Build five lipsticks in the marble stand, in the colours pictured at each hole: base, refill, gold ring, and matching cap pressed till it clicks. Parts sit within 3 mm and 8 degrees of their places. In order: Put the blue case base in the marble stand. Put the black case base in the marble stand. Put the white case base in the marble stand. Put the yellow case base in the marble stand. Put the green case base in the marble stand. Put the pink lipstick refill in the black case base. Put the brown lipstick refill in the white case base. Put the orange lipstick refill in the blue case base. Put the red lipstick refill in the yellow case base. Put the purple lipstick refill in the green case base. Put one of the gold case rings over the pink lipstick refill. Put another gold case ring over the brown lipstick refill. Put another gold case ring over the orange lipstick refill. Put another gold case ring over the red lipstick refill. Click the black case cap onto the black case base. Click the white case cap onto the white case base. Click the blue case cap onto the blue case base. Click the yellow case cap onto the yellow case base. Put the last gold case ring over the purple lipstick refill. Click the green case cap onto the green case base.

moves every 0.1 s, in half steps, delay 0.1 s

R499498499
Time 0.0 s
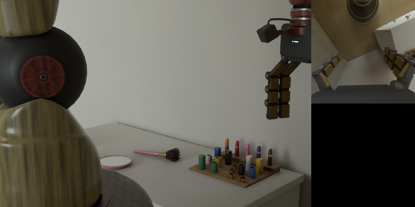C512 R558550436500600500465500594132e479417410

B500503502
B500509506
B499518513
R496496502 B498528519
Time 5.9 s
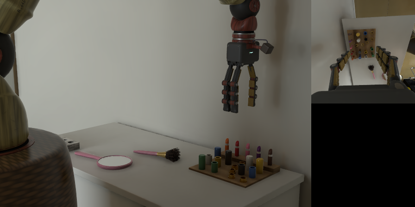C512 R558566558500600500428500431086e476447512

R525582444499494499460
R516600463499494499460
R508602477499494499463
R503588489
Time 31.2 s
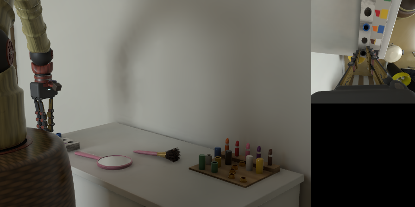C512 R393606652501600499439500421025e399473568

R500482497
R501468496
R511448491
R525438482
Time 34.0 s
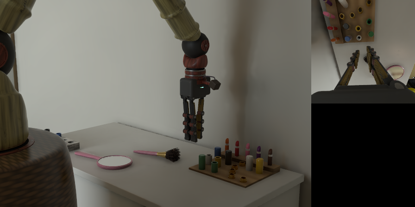C512 R528594580500600500427500431025e469455527

R526524484
R510516493
R501506499
hold
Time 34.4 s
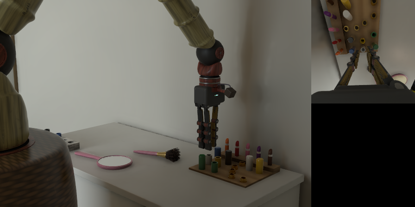C512 R536599576501600500427500431025e474459526

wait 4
R499496499
hold
R499496499
hold
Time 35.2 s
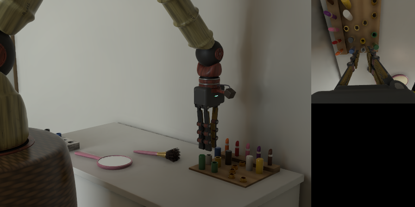C512 R536599576501600499427500431025e474460527

hold
R500506497
R500516497
R498530496
R499534499
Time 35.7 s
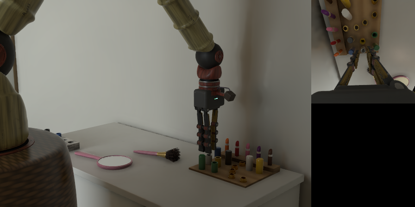C512 R536602576501600499427500431025e475461527

R497528497
R499516499
hold
hold
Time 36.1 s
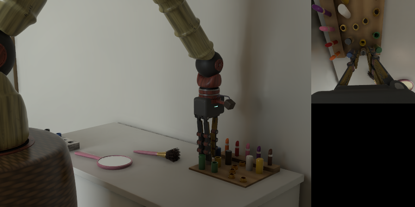C512 R536608576501600499427500431025e477465529

hold
R500498497500500500483
R500498497
hold
hold
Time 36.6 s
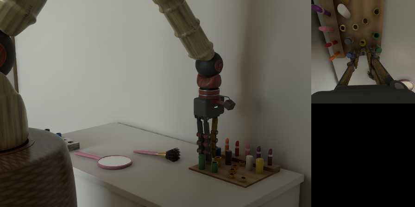C512 R536608576501600499427500431025e477465529

hold
hold
hold
hold
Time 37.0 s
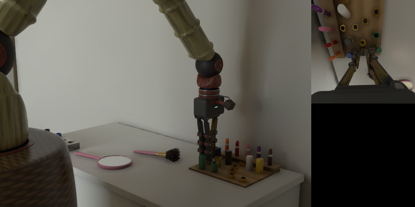C512 R536608576501600499427500431019e477465529

R499490499
R496478499
R485460505
R465444516
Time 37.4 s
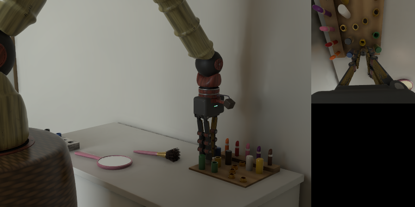C512 R536607576501600499427500431018e476464528

R437442531500502500500
R408456545
R388476554499504501500
R383490560
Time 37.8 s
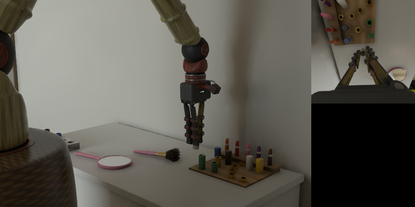C512 R523596583502600500427501432018e467455529

R383496560501504501500
R381498558503504503500
R380496557503504503500
R380496557500506503500
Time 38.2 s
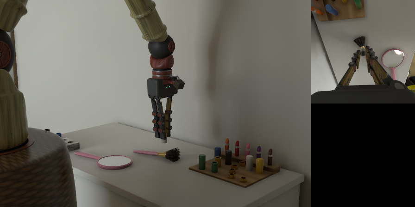C512 R499595595502600499425501434018e453451536

R380496560500506503500
R380498560501504501500
R380498560501504501500
R380496557501506501500
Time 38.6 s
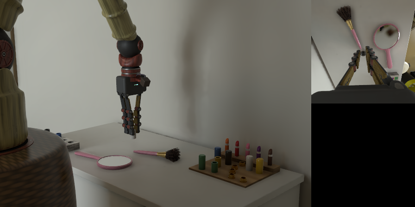C512 R476595606502600499423500437018e440450542

R381496558500506503500
R380496560503506503500
R380496560503504503500
R380496557501504501500
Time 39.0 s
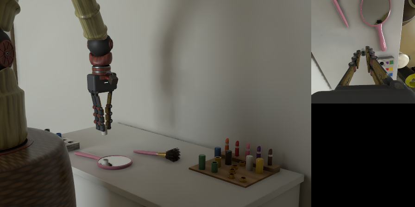C512 R451595619502600499420501440018e427452549

R381496558500504503500
R381498558500504503500
R384498558501504501500
R388498554
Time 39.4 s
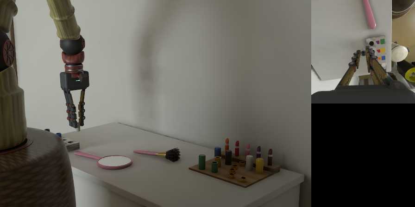C512 R422595633501600499418500442018e414456556

R405504545503502503500
R432518532
R462522519
R485520507501500501500
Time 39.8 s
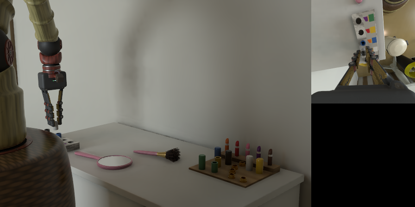C512 R402597643501600499417500444018e404462561

R497510500
R501502496
hold
hold
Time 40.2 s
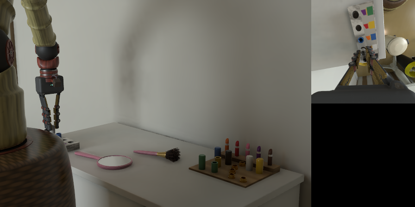C512 R400601645501600499417500444018e403465563

hold
R500498497
R500502497
R500506497500498500500
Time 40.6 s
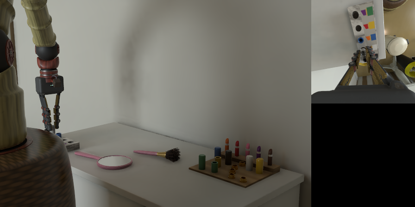C512 R400601645501600499417500444018e403465563

R500506497500494500500
R500502497500488500500
R500500497500480500500
R500502497500476500500
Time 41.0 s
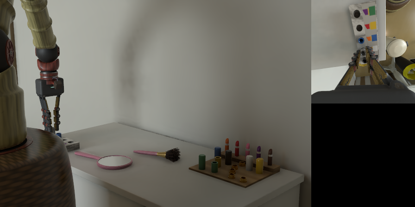C512 R400603645501600499421500439018e403466563

R500502497501476499500
R500506497501476499500
R498508496500474500500
R499506499501480501500
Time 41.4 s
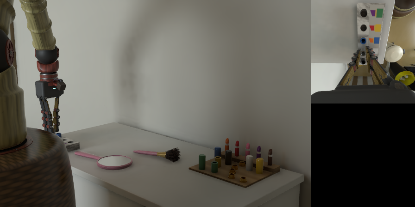C512 R400604644501600499432500427018e402467564

R500506497501490501500
R500504497
hold
hold
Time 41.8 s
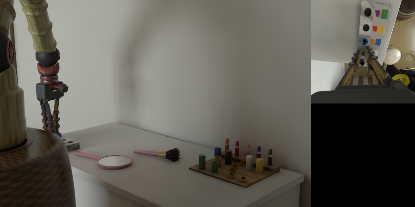C512 R400606645501600500439500421018e403468564

hold
R500496497500500500510
R500496497500500500509
hold
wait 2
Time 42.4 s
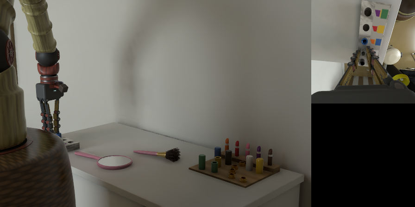C512 R400606645501600499439500421027e403468564

hold
R500488497
R500476497
R501458496
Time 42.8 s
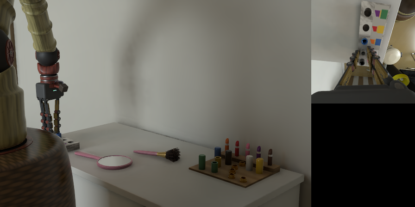C512 R400605644501600499439500421027e403468564

R507442493
R528442482
R556456467500498500500
R586476452500496500500
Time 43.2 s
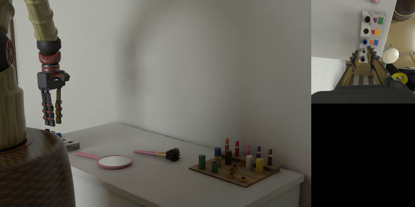C512 R402596643501600500439500421027e404461560

R607488442500496500500
R617496435499496499500
R618496433499494499500
R620496435499492499500
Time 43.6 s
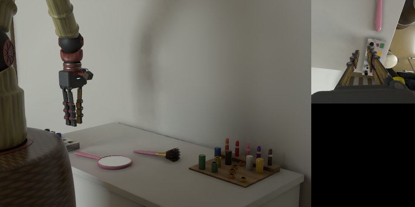C512 R427593631500600500442500419027e415454554

R620496435499492499500
R620496435499492499500
R621498433499492499500
R621498433500492497500
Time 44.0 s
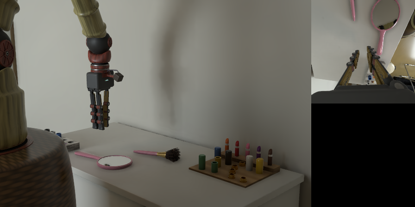C512 R452593617500600500447500415027e428450547

R620496435500492497500
R620496435500492497500
R620496435499492499500
R620498435499494499500
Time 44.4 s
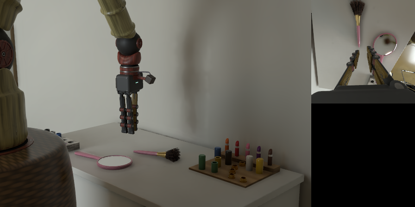C512 R478593604500600500452500412027e441448540

R621496436499494499500
R623496435500492497500
R623496435500492497500
R621498433500494497500
